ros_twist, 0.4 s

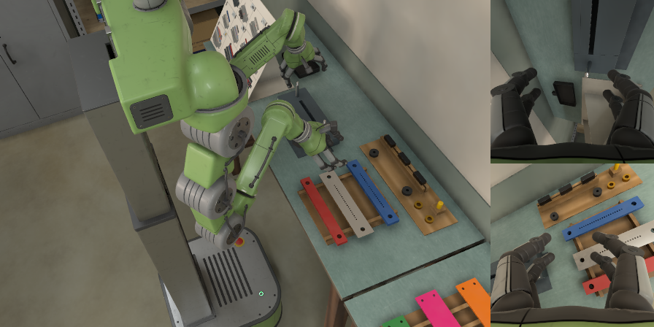R 425 -111 986, 66 -10 -75, -35 -92 -18, 62, tips 18 -39 146, 18 39 147, -18 39 147, -18 -39 147. L 482 222 1005, 29 20 -94, -96 9 -28, 108, tips 18 62 147, 18 -62 147, -18 -62 147, -18 62 146. Base. Camera -43 -822 1999, 16 60 -78, 93 -36 -8

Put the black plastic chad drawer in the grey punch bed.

right_twist: {linear: {x: -0.026, y: -0.066, z: -0.036}, angular: {x: 0.30, y: -0.01, z: -0.61}}
right_gripper: {position: 0.062}
right_thumb: {thumb_x: 0.000, thumb_y: 0.000, thumb_z: 0.000}
right_index: {index_x: 0.000, index_y: 0.000, index_z: 0.000}
right_middle: {middle_x: 0.000, middle_y: 0.000, middle_z: 0.000}
right_ring: {ring_x: 0.000, ring_y: 0.000, ring_z: 0.000}
left_twist: {linear: {x: 0.138, y: 0.177, z: -0.059}, angular: {x: 0.36, y: 0.41, z: 0.23}}
left_gripper: {position: 0.108}
left_thumb: {thumb_x: 0.000, thumb_y: 0.000, thumb_z: 0.000}
left_index: {index_x: 0.000, index_y: 0.000, index_z: 0.000}
left_middle: {middle_x: 0.000, middle_y: 0.000, middle_z: 0.000}
left_ring: {ring_x: 0.000, ring_y: 0.000, ring_z: 0.000}
cmd_vel: {linear: {x: 0.000, y: 0.000}, angular: {z: 0.000}}
